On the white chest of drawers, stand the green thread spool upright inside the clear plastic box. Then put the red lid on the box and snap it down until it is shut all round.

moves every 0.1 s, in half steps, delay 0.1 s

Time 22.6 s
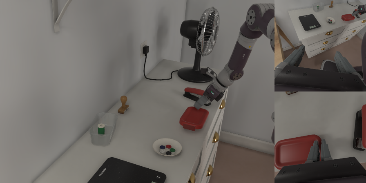C527 R576670553448584517540506591011e614559513 L585629377458563565585503552094e632529347

R452422483500498500500
R436432480500494500500
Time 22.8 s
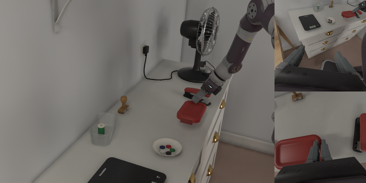C527 R569660551448584517539505592011e611552508 L585629376458563565585503552094e632529347

R424448476501492502500
R412466473501492502500
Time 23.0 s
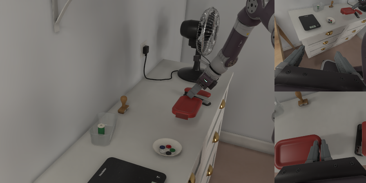C527 R563657549448584516537505593011e607549505 L585629376458563565585503552094e632529348

R408482473502492499500
R407492471502490499500
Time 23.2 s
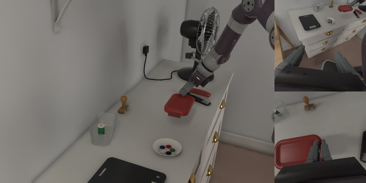C527 R553655546448584515535505594011e602548502 L585629376458563565585503552094e632529348

R407496471503490501500
R407498471503492501500
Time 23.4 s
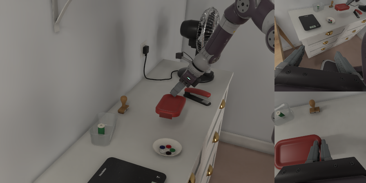C527 R541655542447584514531504595011e596549500 L585629376458563565585503552094e632529348

R408496473503492501500
R407496471503490501500
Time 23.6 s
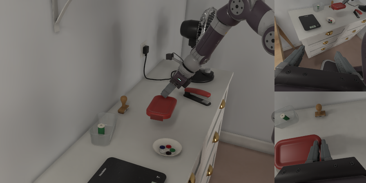C527 R533655540447584513529503596011e590550499 L585629376458563565585503552094e632529348

R408496473503490501500
R408496473503490501500
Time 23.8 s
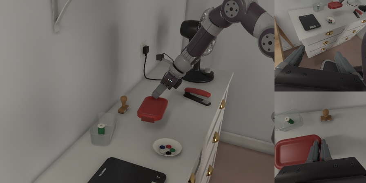C527 R521655536447584512524502597011e585552497 L584629376458563565585503552094e632529348

R411496474503492501500
R415496474503492501500
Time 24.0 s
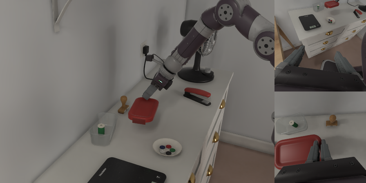C527 R514655534447584511522501598011e580555495 L584629376458563565585503552094e632529348

R422496476503492501500
R431496479502492499500
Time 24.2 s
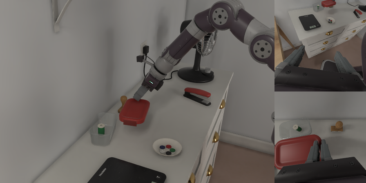C527 R505655531446584510519500598011e575557493 L584629376458563565585503552094e632529347

R441496482
R453496487501496502500
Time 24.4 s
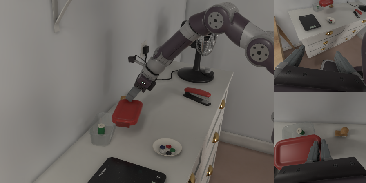C527 R497655529447584509517500599011e572560492 L584629376458563565585503552094e632529347

R464496489501496502500
R481496494
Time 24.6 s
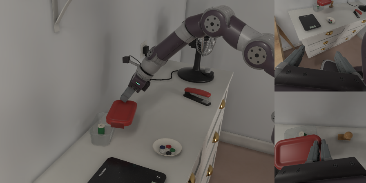C527 R494655528446584508515500599011e570562491 L584629376458563565585503552094e632529347

hold
hold
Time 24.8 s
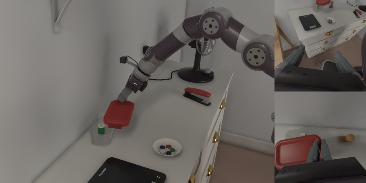C527 R493654528446584508515500599011e570563491 L584629376458563565585503552094e632529347

hold
hold
hold
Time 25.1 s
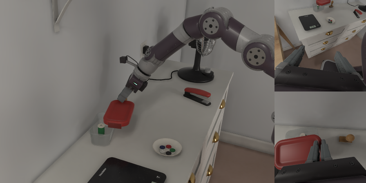C527 R493654528446584508515500599011e570563491 L584629376458563565585503552094e632529347

R504498499
hold
hold
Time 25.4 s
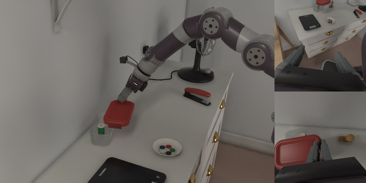C527 R493655528446584508515500599011e570563491 L584629376458563565585503552094e632529347

R504496499
hold
R499496498501500502500
R475496496505500509500
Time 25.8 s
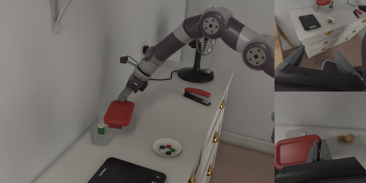C527 R493655528446584509515500599011e570563491 L584629376458563565585503552094e632529347

R451494492510498516500
R444496490512498517500
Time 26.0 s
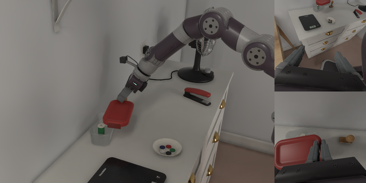C527 R490654528443581510515498599011e568564490 L585629376458563565585503552094e632529347

R448498490512498517500
R466506495506500513500
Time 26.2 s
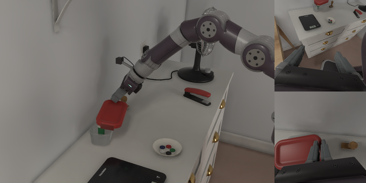C527 R483655526437577514515494599011e566567489 L584629376458563565585503552094e632529347

R486516496503500508500
R497518499
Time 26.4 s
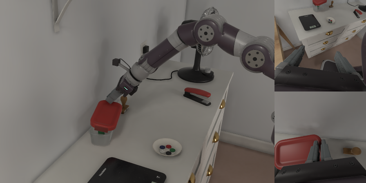C527 R481657526435575515515494599011e565569489 L584629376458563565585503552094e632529348

R500514500
R502514499
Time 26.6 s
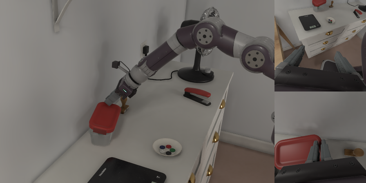C527 R480658526435574515515493599011e565571489 L584629376458563565585503552094e632529348

R501514497
R502512499
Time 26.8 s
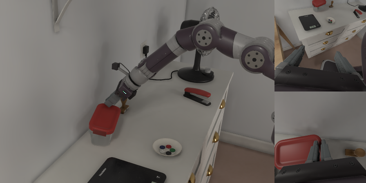C527 R480660526435575515515493599011e564573489 L584629376458563565585503552094e632529347

R501508502
R495504510
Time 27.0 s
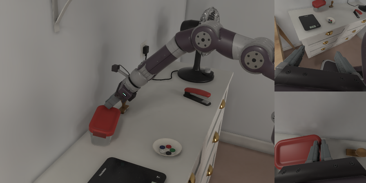C527 R480661526435575515515493599011e564574489 L584629376458563565585503552094e632529347

R491502516
R490506514496500495500
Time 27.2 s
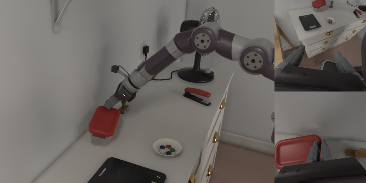C527 R479662528435575515515493599011e563576490 L584629376458563565585503552094e632529347

R493512509490500489500
R498518505487500486500
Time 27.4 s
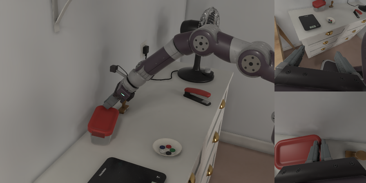C527 R478664529438578512514497599011e563579491 L584629376458563565585503552094e632529347

R501518504488502485500
R503514501492502490500
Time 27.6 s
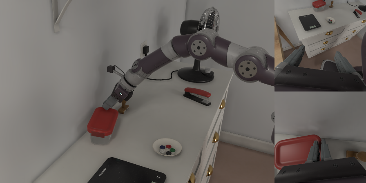C527 R477666529441581509514500599011e562584492 L584629376458563565585503552094e632529347

R504510499496500495500
R504504499497500499500
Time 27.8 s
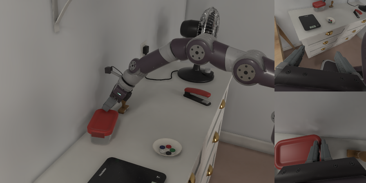C527 R477667530444583507515502599011e562586493 L584629376458563565585503552094e632529347

hold
hold
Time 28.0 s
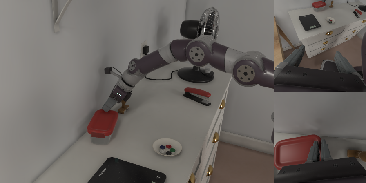C527 R478667530444583507515502599011e562586493 L584629376458563565585503552094e632529347

R503498497
R503496497499500498511
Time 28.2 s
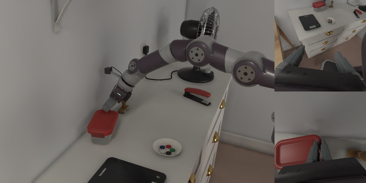C527 R478667530444583507515502599011e562586493 L584629376458563565585503552094e632529347

hold
hold
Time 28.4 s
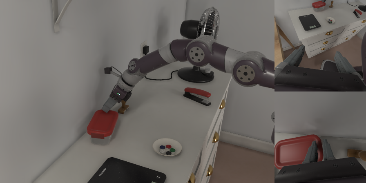C527 R478667530445583506515502599022e562586493 L584629376458563565585503552094e632529347

hold
R501494497
R502482493
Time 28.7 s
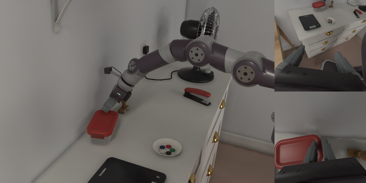C527 R478667529445583506515502599022e562586493 L584629376458563565585503552094e632529347

R502468487501500502500
R498472469
